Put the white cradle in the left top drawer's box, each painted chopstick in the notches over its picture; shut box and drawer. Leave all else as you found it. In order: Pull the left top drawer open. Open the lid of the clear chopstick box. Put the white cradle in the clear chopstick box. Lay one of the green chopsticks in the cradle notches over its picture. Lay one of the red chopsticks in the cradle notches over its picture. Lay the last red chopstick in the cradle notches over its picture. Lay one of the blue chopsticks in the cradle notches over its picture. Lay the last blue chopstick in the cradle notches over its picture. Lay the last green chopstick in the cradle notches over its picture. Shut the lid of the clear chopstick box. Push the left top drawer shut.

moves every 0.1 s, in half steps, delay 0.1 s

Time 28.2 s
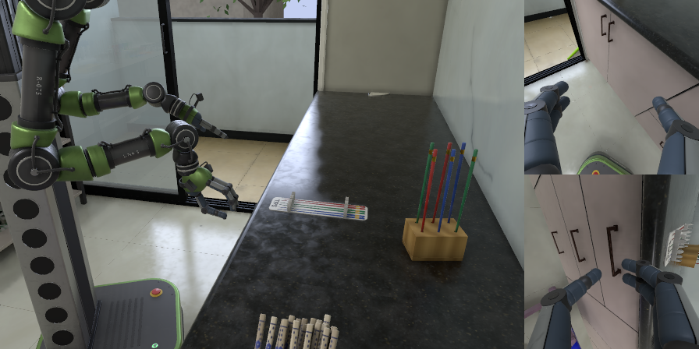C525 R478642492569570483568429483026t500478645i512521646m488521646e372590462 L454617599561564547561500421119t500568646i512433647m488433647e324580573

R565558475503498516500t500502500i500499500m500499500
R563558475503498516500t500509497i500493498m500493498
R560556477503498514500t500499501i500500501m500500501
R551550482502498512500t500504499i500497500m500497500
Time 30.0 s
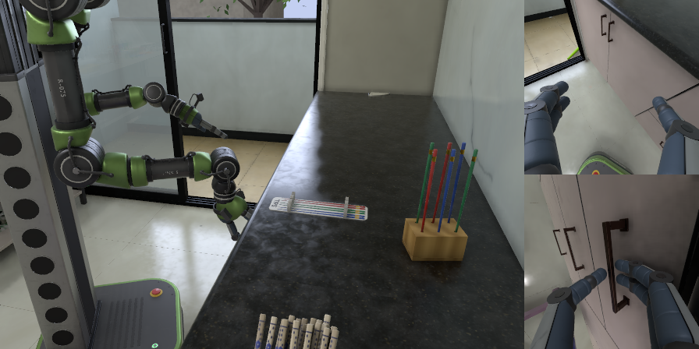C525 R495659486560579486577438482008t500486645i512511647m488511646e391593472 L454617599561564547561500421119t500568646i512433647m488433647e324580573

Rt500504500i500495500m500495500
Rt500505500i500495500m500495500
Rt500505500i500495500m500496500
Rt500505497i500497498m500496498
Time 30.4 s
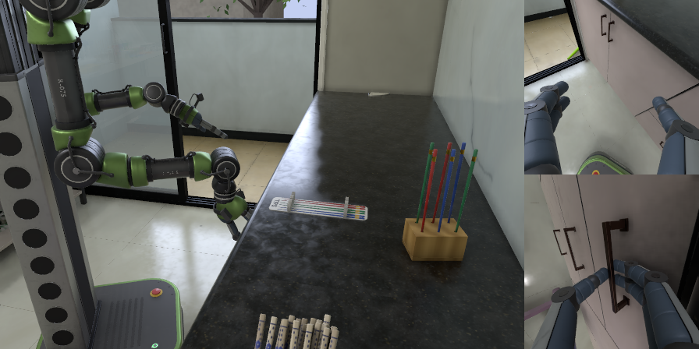C525 R495659486560579486577438482000t500490646i512507647m488506647e391593472 L454617599561564547561500421119t500568646i512433647m488433647e324580573

Rt500513492i500491494m500490494
Rt500521487i500485491m500484491
Ri500485492
hold
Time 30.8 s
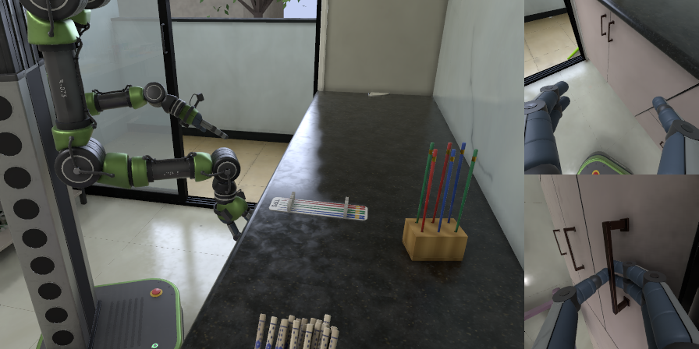C525 R495659486560579486577438482000t500493643i512504645m488504645e392593472 L454617599561564547561500421119t500568646i512433647m488433647e324581573

Rt500517491i500486493m500486493
R492490501
R479492505500500500500
R457492509501500502500
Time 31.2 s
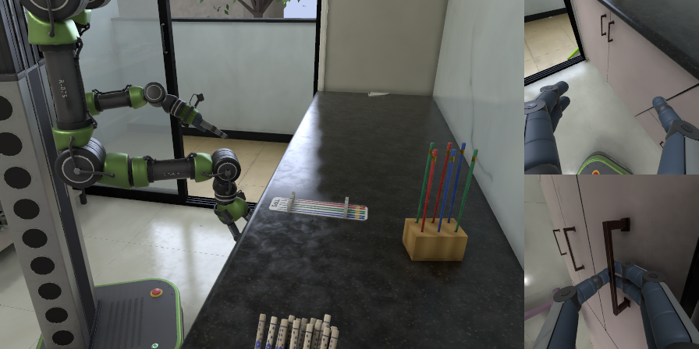C525 R495660486560579486577438482000t500494643i512504645m488503645e391593472 L454617599561564547561500421119t500568646i512433647m488433647e324580573

R423492517501500504500
R390490524501500508500t500517490i500484492m500484492
R365490531502500512500
R353490533503500514500
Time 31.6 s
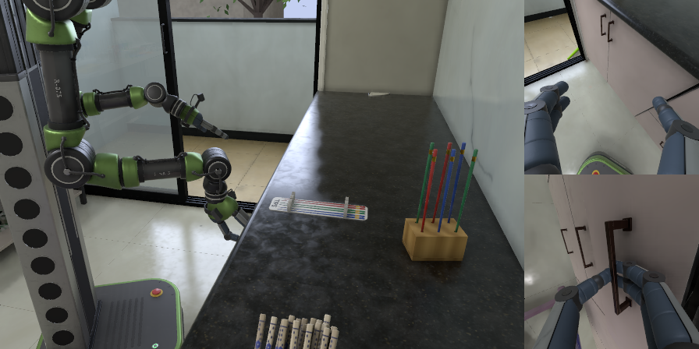C525 R483660489558580486578441482000t500495643i512505646m488505646e382592469 L455617598561564547561500421119t500568646i512433647m488433647e324580573

R351490534503500514500
R359490533504500511500t500518489
R365490531504500511500
R365490531505500513500
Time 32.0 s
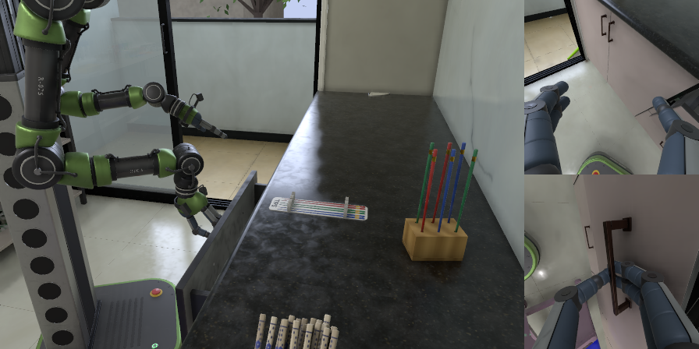C525 R460660495552585488582447481000t500495643i512503645m488503646e370589460 L454617599561564547561500421119t500568646i512433647m488433647e324580573

R362490530503500514500
R360490530503500514500
R358490531503500514500
R360490530505500513500
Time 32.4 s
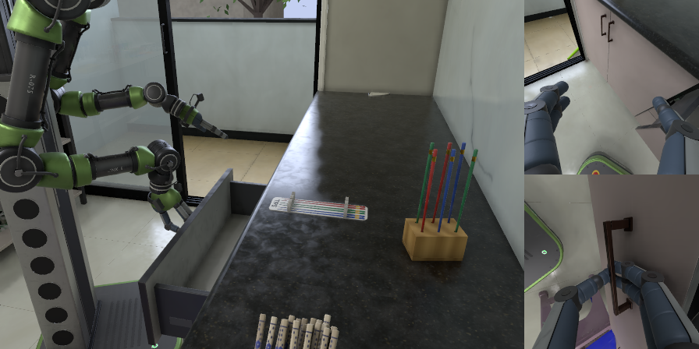C525 R439660500546588488586453480000t500495643i512503645m488503646e366584446 L454617599561564547561500421119t500568646i512433647m488433647e324580573

R360488530505500515500
R360488530505500515500
R360488530505500515500
R362488530503498516500
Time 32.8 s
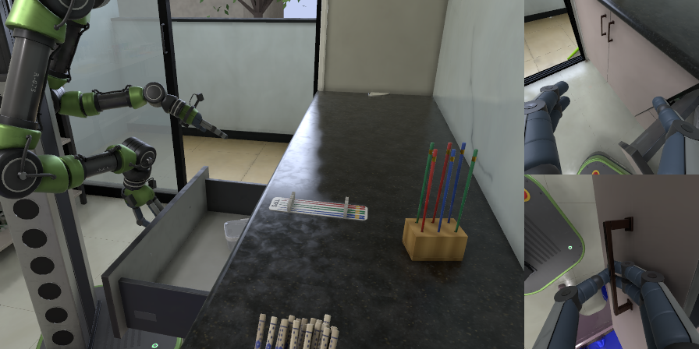C525 R417660505540591490589459479000t500495643i512503645m488503646e377581430 L454617599561564547561500421119t500568646i512433647m488433647e324580573

R370490529503500514500
R382490525502500512500
R403490519503500509500
R424490514
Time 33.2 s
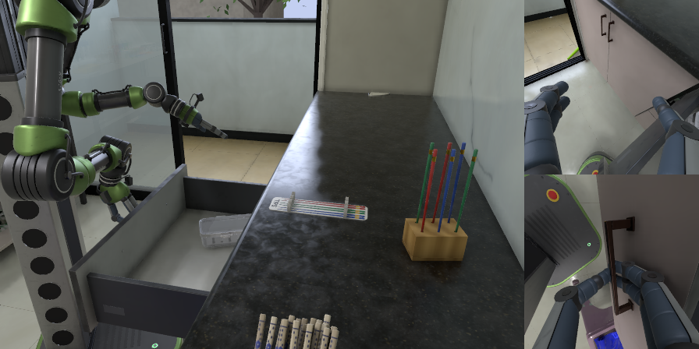C525 R397660509536593492590463479000t500495643i512504646m488504646e398581426 L454617599561564547561500421119t500568646i512433647m488433647e324580573

R442490510 L498500501
R452490508i500484491m500483491
R466490506
hold
